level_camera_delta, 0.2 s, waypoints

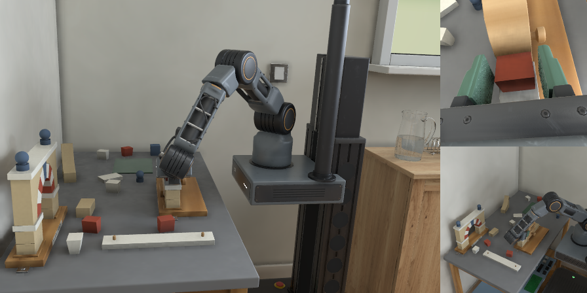R -125 392 1188, -15 43 89, 99 0 17, 54. Base. Camera 510, 1 25 97, 100 -5 0

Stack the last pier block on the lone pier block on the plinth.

R500473484499497500477 B500500500
